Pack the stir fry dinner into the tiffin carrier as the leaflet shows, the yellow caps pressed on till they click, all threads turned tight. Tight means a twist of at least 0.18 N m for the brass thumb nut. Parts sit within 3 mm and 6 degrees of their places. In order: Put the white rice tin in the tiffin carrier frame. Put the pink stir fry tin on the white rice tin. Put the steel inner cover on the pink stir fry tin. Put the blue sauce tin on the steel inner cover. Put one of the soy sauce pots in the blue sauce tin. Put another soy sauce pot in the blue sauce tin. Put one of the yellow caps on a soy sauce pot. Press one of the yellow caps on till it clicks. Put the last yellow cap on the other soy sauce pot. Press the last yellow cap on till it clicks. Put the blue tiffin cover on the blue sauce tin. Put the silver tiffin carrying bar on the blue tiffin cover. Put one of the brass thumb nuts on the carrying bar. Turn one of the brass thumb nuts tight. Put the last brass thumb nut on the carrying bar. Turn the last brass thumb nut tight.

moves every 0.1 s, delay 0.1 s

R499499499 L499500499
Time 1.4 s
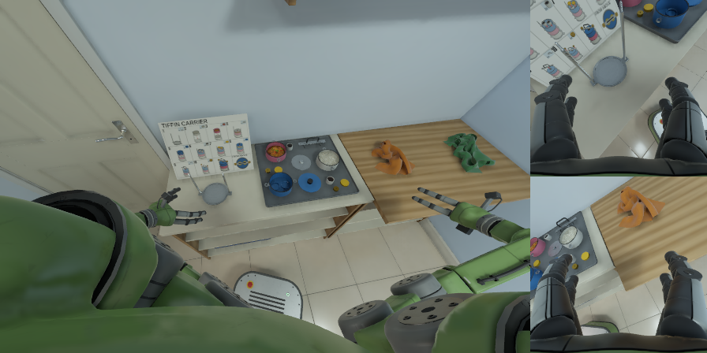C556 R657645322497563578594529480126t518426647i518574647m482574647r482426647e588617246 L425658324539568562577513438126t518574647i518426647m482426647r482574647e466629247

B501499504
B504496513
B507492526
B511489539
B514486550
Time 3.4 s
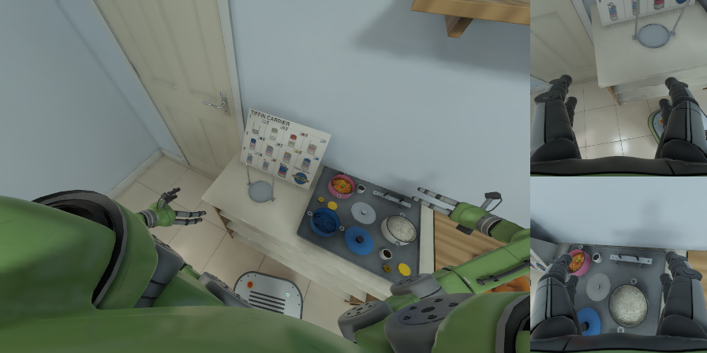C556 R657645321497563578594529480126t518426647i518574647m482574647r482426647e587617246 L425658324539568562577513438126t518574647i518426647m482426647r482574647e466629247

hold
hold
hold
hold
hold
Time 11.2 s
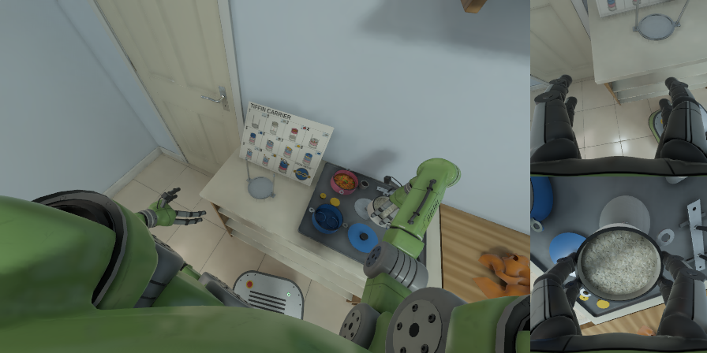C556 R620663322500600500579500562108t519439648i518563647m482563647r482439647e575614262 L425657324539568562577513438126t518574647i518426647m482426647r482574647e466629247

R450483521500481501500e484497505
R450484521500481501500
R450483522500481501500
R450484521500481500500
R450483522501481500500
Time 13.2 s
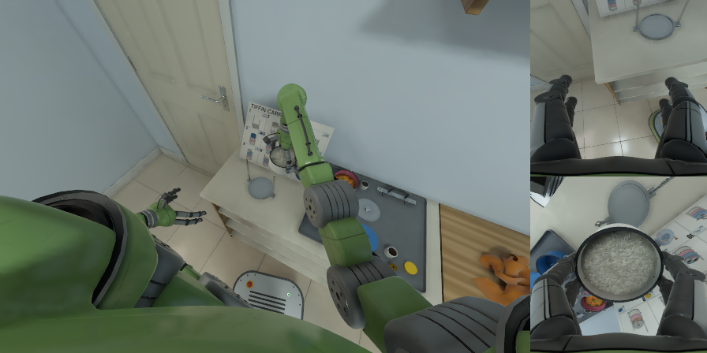C556 R517634367500600499454501589108t519439648i518563647m482563647r482439647e536589294 L426658324539568562577512438126t518574647i518426647m482426647r482574647e467629247

R471489511501488500500i502462501m502462501r502539500
R477491509500491501500i502462501m502462501r502539500
R485493506500494501500i502462501m502462501r502539500
R494496502501497500500i502462501m502462501r502539500
Ri502462501m502462501r502539500
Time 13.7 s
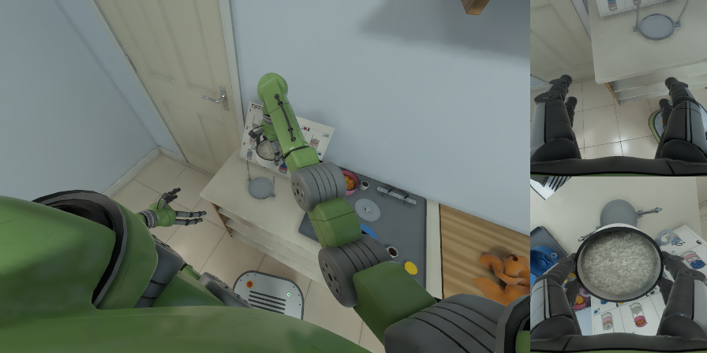C556 R507631371500600498442501581108t519439648i518563647m482563647r482439647e530584299 L426658324539568562577512438126t518574647i518426647m482426647r482574647e467629246

Ri502462501m502462501r502539500
Ri502462501m502462501r502539500
R501498499i502462501m502462501r502539500
Ri502462501m502462501r502539500
Ri502462501m502462501r502539500
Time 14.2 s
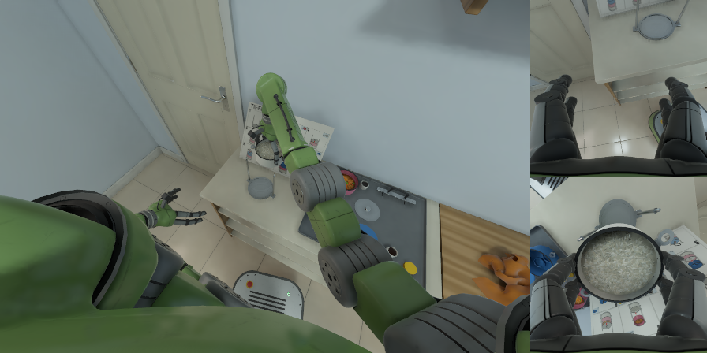C556 R506631371500600499442501581108t519439648i518563647m482563647r482439647e530584300 L426658324539568562577512438126t518574647i518426647m482426647r482574647e467629247

Ri502462501m502462501r502539500
Ri502462501m502462501r502539500
Ri502462501m502462501r502539500
R502498497i502462501m502462501r502539500
R503497497i502462501m502462501r502539500
Ri502462501m502462501r502539500
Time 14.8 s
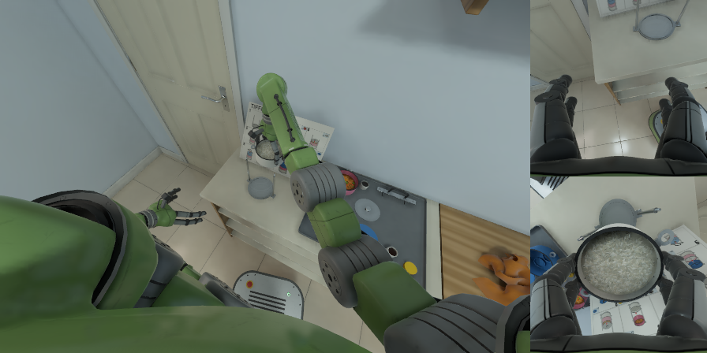C556 R507631371500600499442501581108t519439648i518563647m482563647r482439647e530584299 L426658324539568562577512438126t518574647i518426647m482426647r482574647e467629247

R501498498i502462501m502462501r502539500
Ri502462501m502462501r502539500
Ri502462501m502462501r502539500
R498497496500503500500i502462501m502462501r502539500
R490497490501510500500i502462501m502462501r502539500e495504493
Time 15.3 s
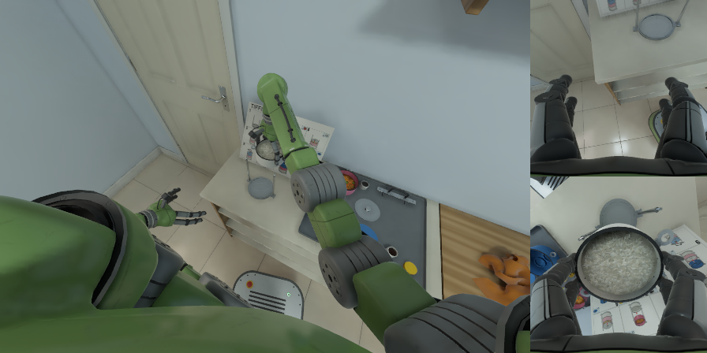C556 R507631371500600499442501581108t519439648i518563647m482563647r482439647e530584299 L426658324539568562577512438126t518574647i518426647m482426647r482574647e467629247

R483497484502515500500i502462501m502462501r502539500
R481497482502517499500i502462501m502462501r502539500
R482498483501517499500i502462500m502462500r502539499
R485503486501514500500i502462500m502462500r502539499
R490509490501510500500i502462501m502462501r502539500
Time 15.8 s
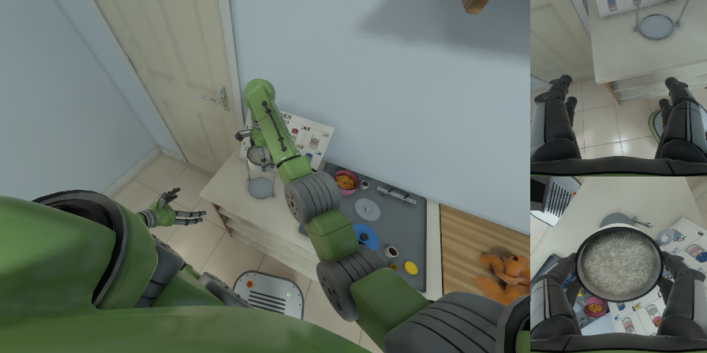C556 R497631363502600502469498595108t519439648i518563647m482563647r482439647e526586293 L426658324539568562577512438126t518574647i518426647m482426647r482574647e467629247

R496518494500505500500i502462501m502462501r502539500
R500522498i502462501m502462501r502539500
R501520499i502462501m502462501r502539500
R501515499i502462501m502462501r502539500
R500511498i502462501m502462501r502539500
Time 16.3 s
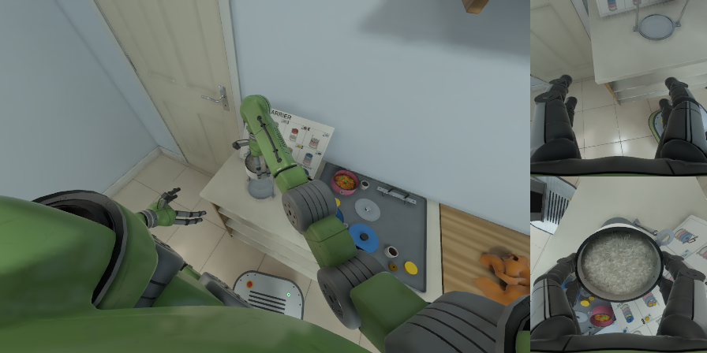C556 R496641362502600502473499596108t519439648i518563647m482563647r482439647e526591291 L426658324539568562577512438126t518574647i518426647m482426647r482574647e467629247

R500509498i502462500m502462500r502539499
R501509498i502462500m502462500r502539499
R501508498i502462501m502462501r502539500
R501508499i502462501m502462501r502539500
R501511499i502462501m502462501r502539500
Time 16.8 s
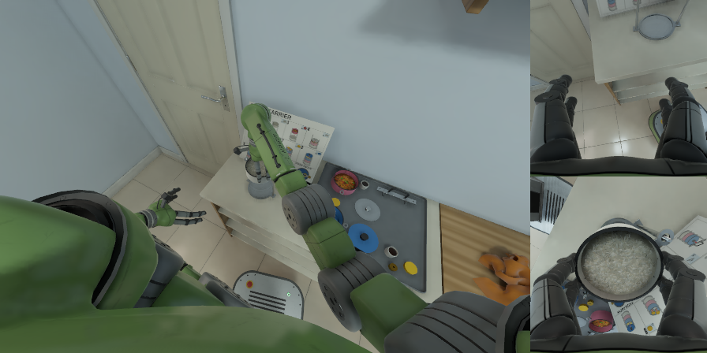C556 R495647362502600502473499596108t519439648i518563647m482563647r482439647e526594291 L426658324539568562577512438126t518574647i518426647m482426647r482574647e467629247

R501516498i502462501m502462501r502539500
R500522498i502462500m502462500r502539499
R500529498i502462500m502462500r502539499e500518499 Le499499500
R501533499i502462501m502462501r502539500
R501535499i503462501m503462501r502539500
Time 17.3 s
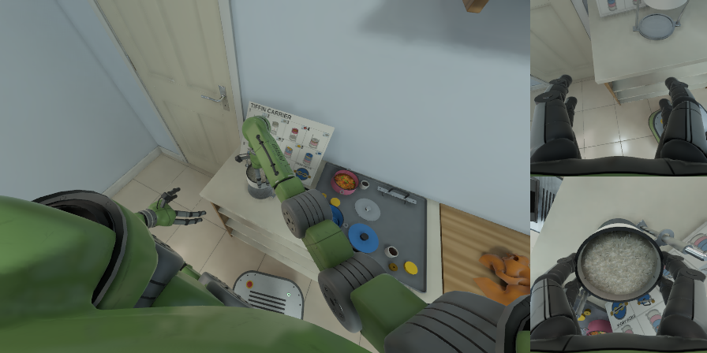C556 R496660362502600502473499596108t519439648i518563647m482563647r482439647e526600291 L426657324539568562577512438126t518574647i518426647m482426647r482574647e467628247

R500532499i503462501m503462501r503539500
R500528498i503462501m503462501r503539500
R500521498i503462500m503462500r503539499
R501513498i503462500m503462500r503539499
R501508499i503462501m503462501r503539500
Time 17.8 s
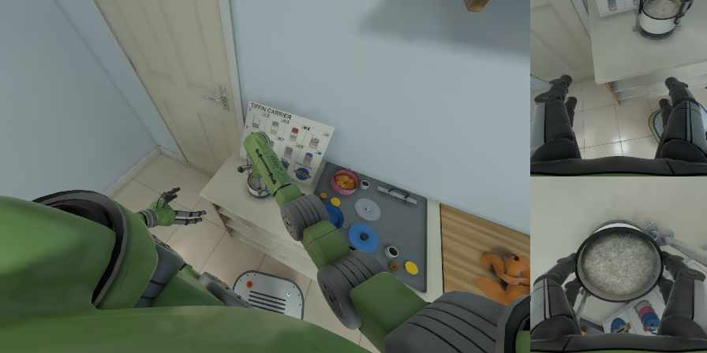C556 R496676362502600502473499596108t519439648i518563647m482563647r482439647e526606291 L426657324539568562577512438126t518574647i518426647m482426647r482574647e467628247

R501506499i503462501m503462501r503539500
R500504499i503462501m503462501r503539500
Ri503462500m503462500r503539499
Ri503462501m503462501r503539500
Ri503462501m503462501r503539500
Ri503462501m503462501r503539500
Ri503462501m503462501r503539500
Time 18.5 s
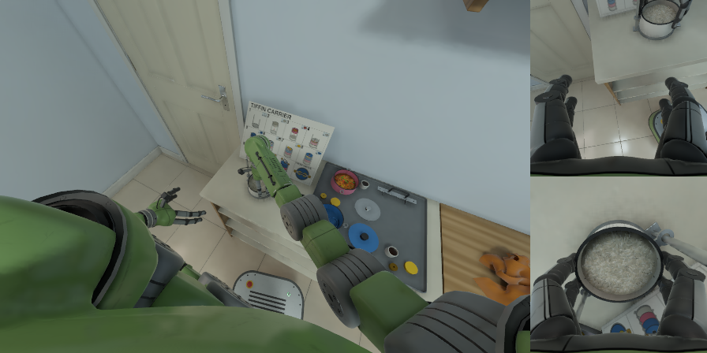C556 R496679362502600502473499596111t519438648i518564647m482564647r482438647e526607291 L426657324539568562577512438126t518574647i518426647m482426647r482574647e467628247

Ri503462501m503462501r503539500
R501500498t499514502i502477503m502477503r502524502
Rt500502501i500496501m500496501r500504501
Rt500499500i500501500m500501500r500499500
Rt500499500i500501500m500501500r500498500
Rt500498500i500501500m500501500r500498500
Rt500498500i500501500m500501500r500498500
Rt500493499i500505500m500506500r500495500
Ri500506500m500507500r500495500
Ri500503500m500504500r500496500
Rm500499500
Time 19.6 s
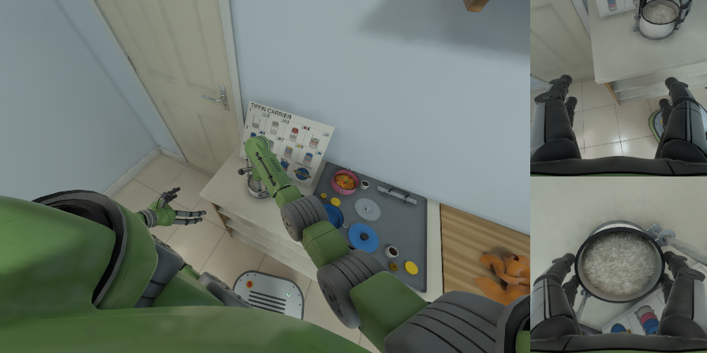C556 R496679362502600502473499596126t519430647i518572647m482573647r482430647e526607291 L426657324539568562577512438126t518574647i518426647m482426647r482574647e467628247

R500495499
R500485499
R501473499t499500500
R501463499
R501457499
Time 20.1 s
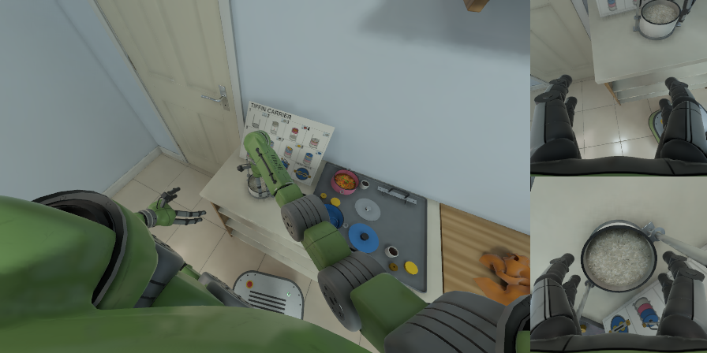C556 R495669362502600503473498596126t518429646i518571647m482571647r482430647e526604290 L426657324539568562577512438126t518574647i518426647m482426647r482574647e467628247

R501454498
R501454499
R501455499
R501458499e498479504
R501463499e498482505
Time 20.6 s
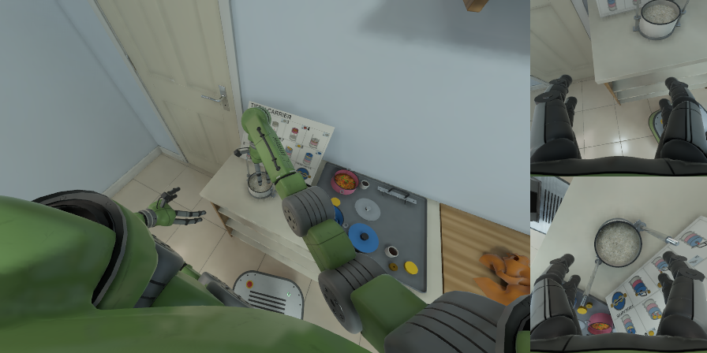C556 R496645362502600503473498596126t518429646i518571647m482571647r482430647e526594291 L426657324539568562577512438126t518574647i518426647m482426647r482574647e467628247

R501471499
R501481499
R501488499
hold
hold
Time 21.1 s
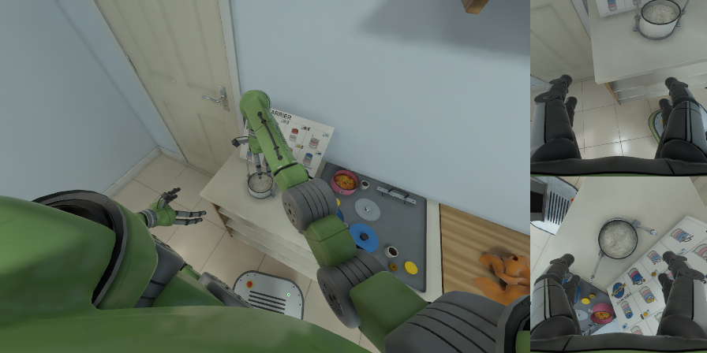C556 R496636362502600502473498596126t518429646i518571647m482571647r482430647e526589292 L426658324539568562577512438126t518574647i518426647m482426647r482574647e467629247

hold
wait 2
R515497499500506500500
R531494500500512500500
R544492500500516501500
R552492500500519501500
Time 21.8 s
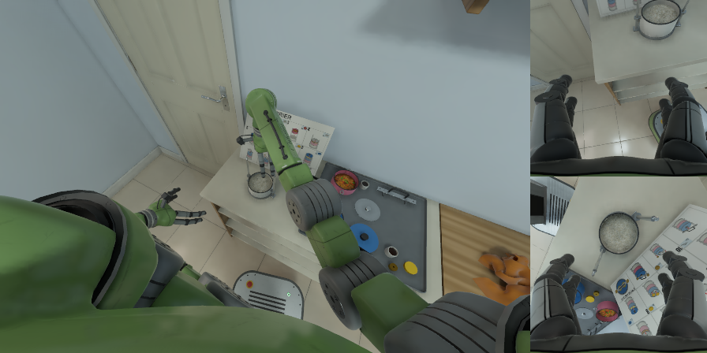C556 R502635363502600502482498598126t518429646i518571647m482571647r482430647e529589291 L426658324539568562577512438126t518574647i518426647m482426647r482574647e467629247

R555491500500521500500
R555491501500521500500e525497497
R555491501500521500500e524498500
R555491501500521500500
R555491501500521500500
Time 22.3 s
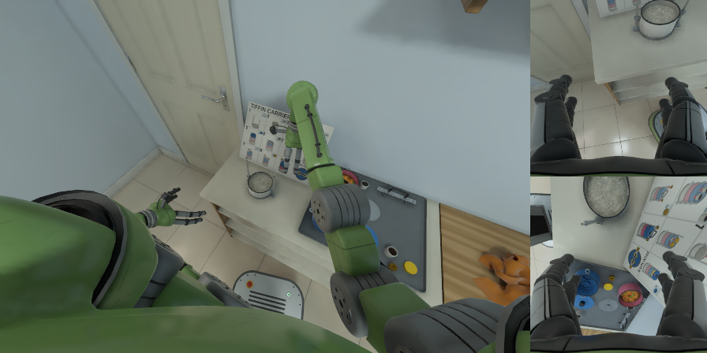C556 R531631364501600502520498598126t518429646i518571647m482571647r482430647e542588289 L425658324539568562577512438126t518574647i518426647m482426647r482574647e467629247

R556491501499521500500
R555492501500521501500
R555493501500521500500
R555495500500521500500e524495505
R555496501500521500500e525501508 Le500500500
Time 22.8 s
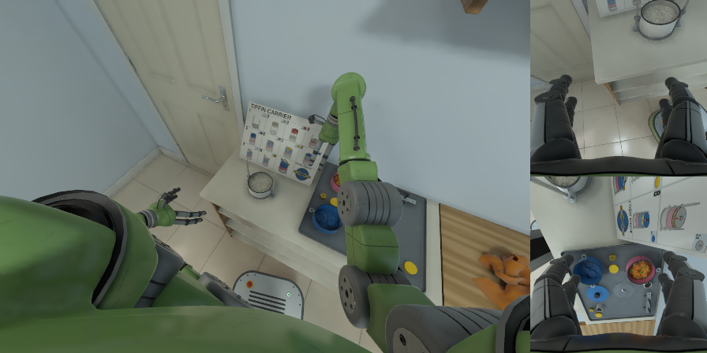C556 R563627365500600501560499580126t518429646i518571647m482571647r482430647e558583290 L425658324539568562577513438126t518574647i518426647m482426647r482574647e467629247

R556498501500521500500e526501508
R554502501500521500500e525498507
R550513501500519499500e523504507 Le500499500
R543524500500517499500
R530537500501512500500
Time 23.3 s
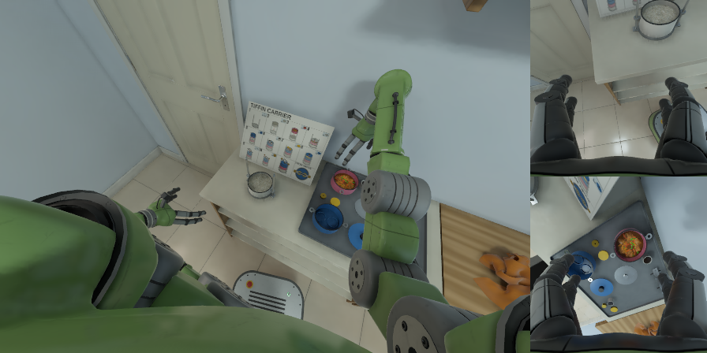C556 R590628366500600500584500555126t518429646i518571647m482571647r482430647e569582293 L425657324539568562577513438126t518574647i518426647m482426647r482574647e467628247

R516547500501506500500e506514499 Le499504500
R506553499501502499500
R500553499
R498549499
R498542500
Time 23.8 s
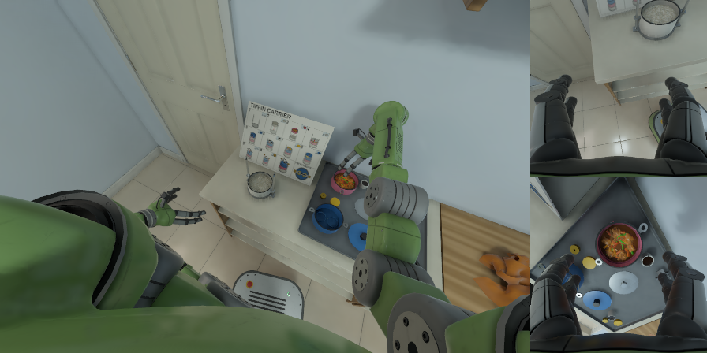C556 R599652366499600500590501543126t518429646i518571647m482571647r482430647e573591293 L425657324539568562577513438126t518574647i518426647m482426647r482574647e466628247

R498530500
R498519499
R498509499
hold
hold
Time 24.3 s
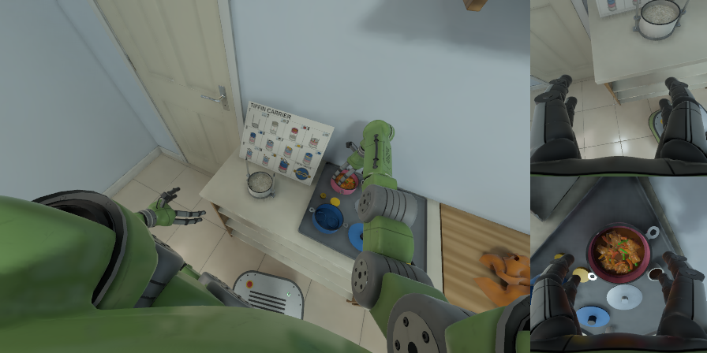C556 R599667366500600500590500544126t518429646i518571647m482571647r482430647e573598293 L425657324539568562577513438126t518574647i518426647m482426647r482574647e466628247

hold
hold
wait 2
R498500499
hold
hold
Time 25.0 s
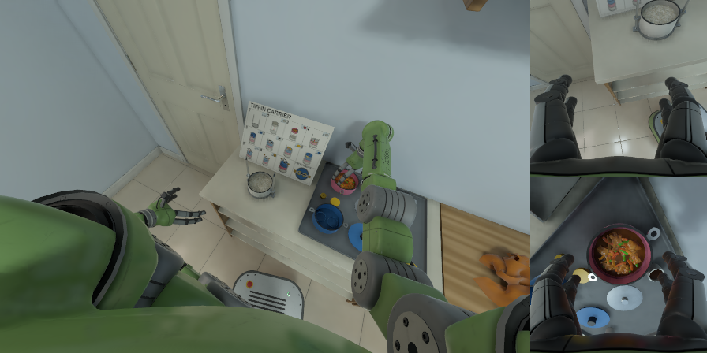C556 R598667366500600501590500544126t518429646i518571647m482571647r482430647e573598293 L425657324539568562577513438126t518574647i518426647m482426647r482574647e466628247

hold
R500508499499506500500
R501516500499510500500
R501520500500507500500
R501520499
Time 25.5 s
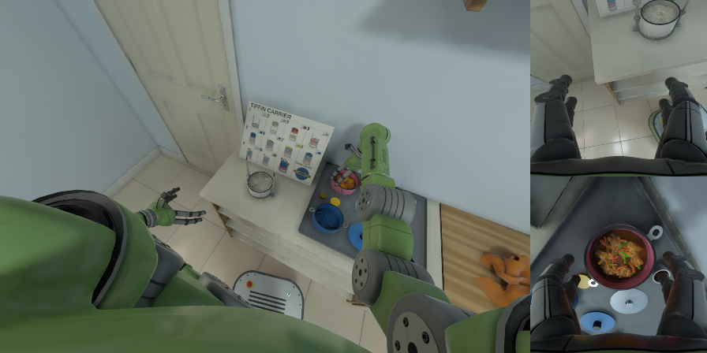C556 R599673367500600499593500535126t518429646i518571647m482571647r482430647e574599295 L425657324539568562577513438126t518574647i518426647m482426647r482574647e467628247

R500517498
R499512498
R499509499
R499508499
R500505499
